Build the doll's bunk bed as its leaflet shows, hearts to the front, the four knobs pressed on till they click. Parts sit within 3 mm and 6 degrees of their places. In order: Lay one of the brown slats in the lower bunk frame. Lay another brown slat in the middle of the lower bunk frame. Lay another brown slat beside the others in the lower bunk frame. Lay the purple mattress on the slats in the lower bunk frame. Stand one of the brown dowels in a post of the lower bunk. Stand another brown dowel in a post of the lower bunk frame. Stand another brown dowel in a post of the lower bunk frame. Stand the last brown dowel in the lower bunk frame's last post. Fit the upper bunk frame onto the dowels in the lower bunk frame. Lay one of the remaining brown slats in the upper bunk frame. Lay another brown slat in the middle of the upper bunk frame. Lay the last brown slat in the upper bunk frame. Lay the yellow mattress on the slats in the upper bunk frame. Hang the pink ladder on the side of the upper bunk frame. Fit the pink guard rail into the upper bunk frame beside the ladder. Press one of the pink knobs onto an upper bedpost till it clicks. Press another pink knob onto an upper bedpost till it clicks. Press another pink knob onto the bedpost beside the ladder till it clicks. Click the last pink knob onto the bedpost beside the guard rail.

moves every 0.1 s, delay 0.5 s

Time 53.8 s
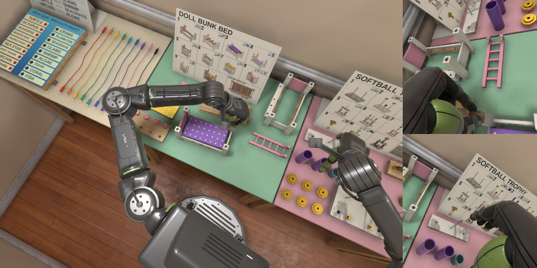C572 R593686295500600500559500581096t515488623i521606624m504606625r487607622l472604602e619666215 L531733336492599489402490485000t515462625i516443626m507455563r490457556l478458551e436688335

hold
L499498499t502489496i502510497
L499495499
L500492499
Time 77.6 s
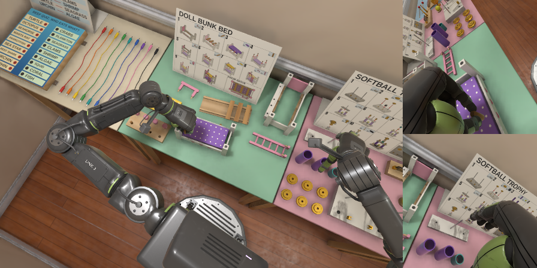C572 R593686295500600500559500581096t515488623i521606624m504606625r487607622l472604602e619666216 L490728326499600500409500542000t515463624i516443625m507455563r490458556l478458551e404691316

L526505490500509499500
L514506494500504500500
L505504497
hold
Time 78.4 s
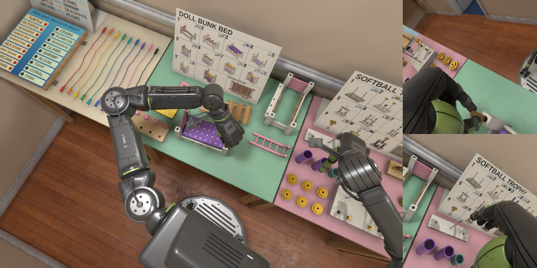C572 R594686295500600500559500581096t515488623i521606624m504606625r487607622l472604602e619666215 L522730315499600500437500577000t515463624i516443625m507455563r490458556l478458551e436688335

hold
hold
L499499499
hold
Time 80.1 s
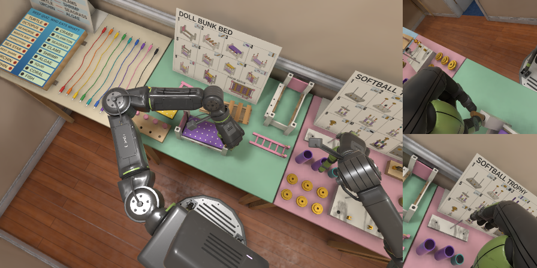C572 R593686295500600500559500581096t515488623i521606624m504606625r487607622l472604602e619666215 L522733315501600500437501578000t515463624i516443625m507455563r490458556l478458551e435689335

hold
hold
hold
Lt501495499i501504499
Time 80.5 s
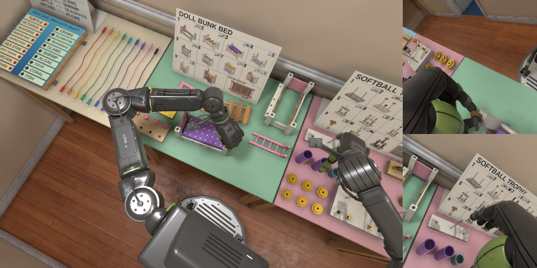C572 R594686295500600500559500581096t515488623i521606624m504606625r487607622l472604602e619666215 L522736315501600499437501578000t515463624i516443625m507455563r490458556l478458551e435690335

Lt500499500i500501500
Lt500502500i500498500
Lt500504500i499496500
Lt500506500i499495500m500500502r500501502l500501501
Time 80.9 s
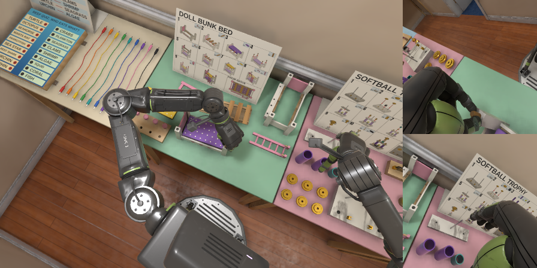C572 R594686295500600500559500581096t515488623i521606624m504606625r487607622l472604602e619666215 L523736315501600499437501578000t515463624i516443625m507455563r490458556l478458551e435691335

Li499495500m500502504r500501504l500501504
Lm500503505l500501503
Lm499501506r500501507l501501505
Lr500501505
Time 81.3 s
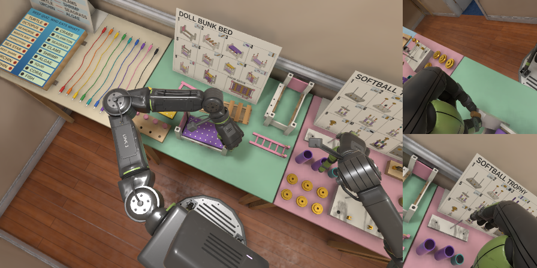C572 R593686295500600500559500581096t515488623i521606624m504606625r487607622l472604602e619666215 L522736315501600500437501578003t515465624i516441625m507455563r490458556l478458551e435691335

Lm500500503r500501504l500500503
Lm500500502r500500502l500500502
Lm500500502r500500502
Lm500500502
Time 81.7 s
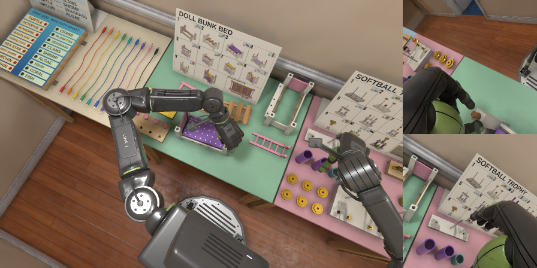C572 R593686295500600500559500581096t515488623i521606624m504606625r487607622l472604602e619666215 L523736315501600500437501578008t515470624i515436625m507458568r490459561l478460555e435691335

L499495499l501500501
L498488499500499500500m500499502
L493484501500497500500
L485484504500495500500l500501501
L474487508500492500500
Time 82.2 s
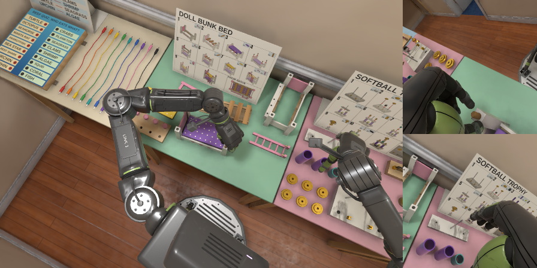C572 R593686295500600500559500581096t515488623i521606624m504606625r487607622l472604602e619666215 L523736315501600500437501578009t515470624i515435625m506457572r490460566l478460558e435691335

L463492511500488500500
L455497514500484500500t500502500i500499500
L451500515500481500500
L450502516500480501500t500501500
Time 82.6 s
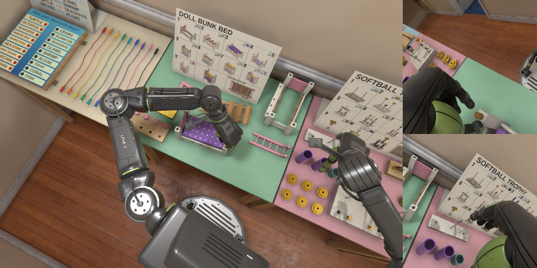C572 R594686295500600500559500581096t515488623i521606624m504606625r487607622l472604602e619666215 L519730316501600500434501575009t515470624i515435625m506457574r490460566l479460559e431689334

L450503516500479501500
L451504515500478501500
L451504515500477501500e465505454
Re500501500 L451504516500477501500e472508454
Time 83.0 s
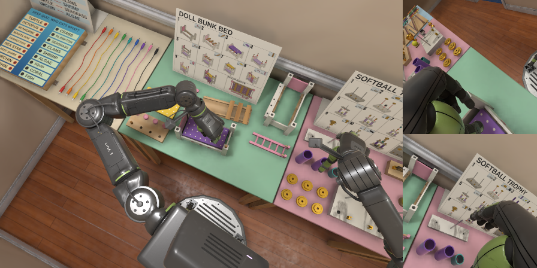C572 R593686295500600500559500581096t515488623i521606624m504606625r487607622l472604602e619666215 L501729323502600500418502558011t515472624i515435625m506456574r490460566l478461560e410691322

L451505516500477501500
L451505516500477500500
L451505515500477501500
L451505515500478501500e490504465
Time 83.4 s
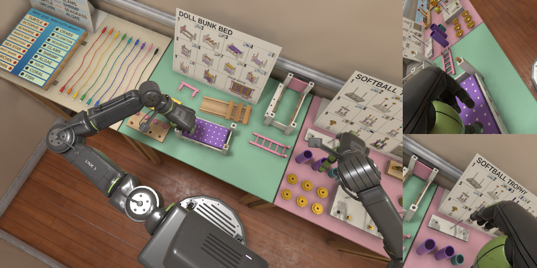C572 R593686296500600500559500581096t515488623i521606624m504606625r487607622l472604602e619666216 L479731330501600500404501527011t515472624i515434625m506456574r490460566l478461560e392692302

L451507516500478501500e493505470
L452509516500479501500
L452512516500480501500
L456515515501482501500
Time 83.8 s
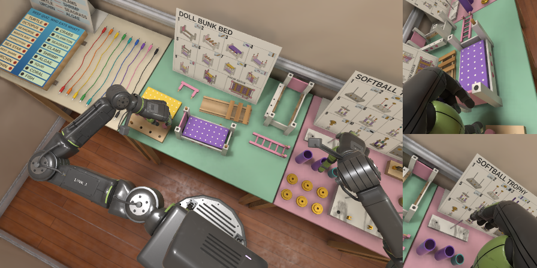C572 R593686295500600500559500581096t515488623i521606624m504606625r487607622l472604602e619666216 L456734338501600500400501492011t515472624i515434625m506456574r490460566l478461560e383694283

L462520512501485501500
L472521509500488501500
L484519505500491501500
L493513502501495500500
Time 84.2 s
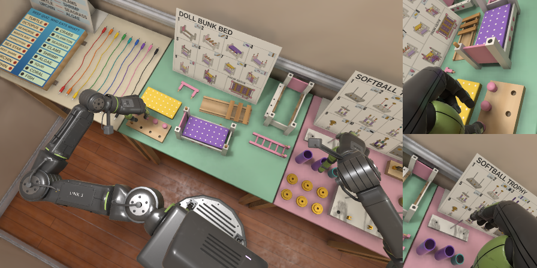C572 R593686295500600500559500581096t515488623i521606624m504606625r487607622l472604602e619666215 L435738345501600500408501460011t515472624i515434625m506456574r490460566l478461560e381696271

L498505500
L501500500
hold
hold
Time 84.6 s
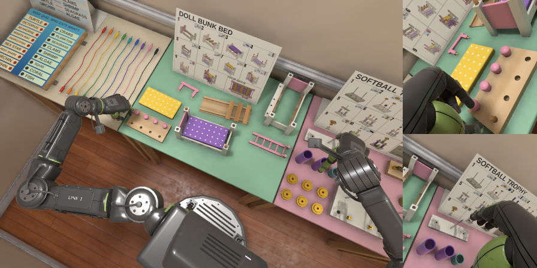C572 R593686295500600500559500581096t515488623i521606624m504606625r487607622l472604602e619666215 L422747350500600500418500443011t515472624i515434625m506456574r490460566l478461560e380696267

hold
hold
hold
L502499500
hold
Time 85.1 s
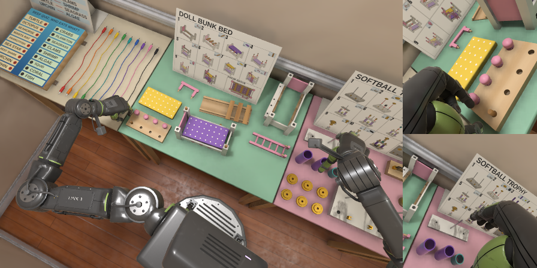C572 R593686295500600500559500581096t515488623i521606624m504606625r487607622l472604602e619666215 L421749350501600501418501442011t515472624i515434625m506456574r490460566l478461560e380696266

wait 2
L503504498e500503499
L505510496e500503498
L506515496500500501500e500502499
L506518496e500502500
L505517497e500502500
L503512498e500502500
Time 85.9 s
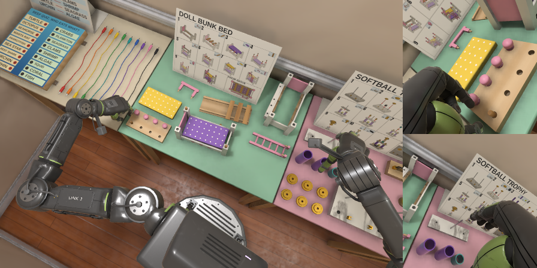C572 R593686295500600500559500581096t515488623i521606624m504606625r487607622l472604602e619666215 L422749350501600501418501442011t515472624i515434625m506456574r490460566l478461560e380697267

L501506499500500500500e500501500
Le500501500
hold
L501498500t500494500i500505500
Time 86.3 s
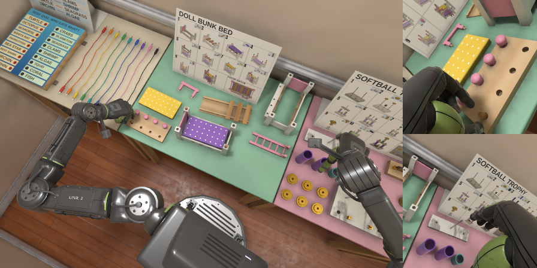C572 R593686295500600500559500581096t515488623i521606624m504606625r487607622l472604602e619666216 L424757349500600500418500442011t515472624i515434625m506456574r490460566l478461560e380698266

hold
Li500505500
Lt500495500i500505500
Lt500496500i500505500
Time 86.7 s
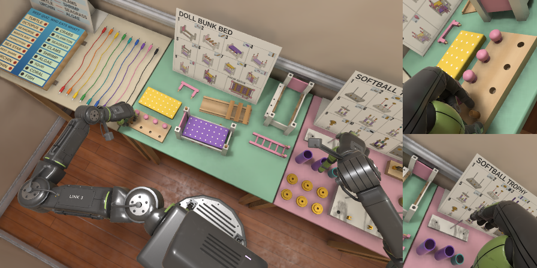C572 R593686295500600500559500581096t515488623i521606624m504606625r487607622l472604602e619666216 L424759348500600500418500442011t515472624i515434625m506456574r490460566l478461560e380698267

Lt500495500i501505500
Lt500499499i500502499
Lt501494498i501506498m500500499r500500499l500500499
Lt501491497i501509497m500500497r500500497l501500497
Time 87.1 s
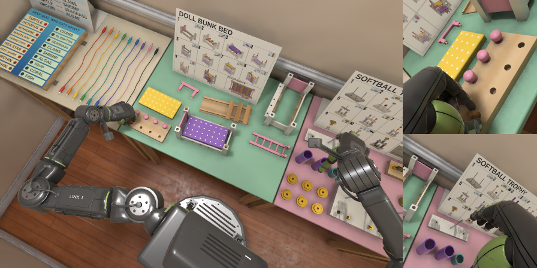C572 R593686295500600500559500581096t515488623i521606624m504606625r487607622l472604602e619666215 L424759348500600500418500442002t515465624i516440626m506456574r490460566l478461560e380698267

hold
Lm500500497r500500497l501499497
Lm500500497r500500497l501499497
Li501509497m500500497r500500497
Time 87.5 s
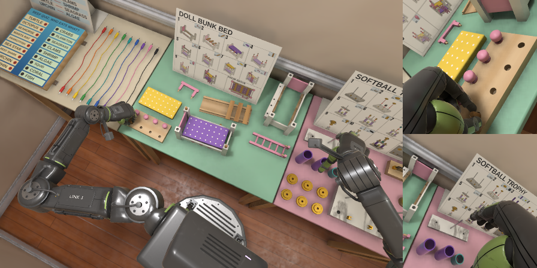C572 R593686295500600500559500581096t515488623i521606624m504606625r487607622l472604602e619666216 L424759348500600500418500442000t515464624i516442626m506456574r490460566l478461560e380698267

L501498500m500500497r500500497l500500498
L501491500m500500497r500500497l500500498
L503482499500501500500
L510475496500506500500m500500497r500499498l500499498
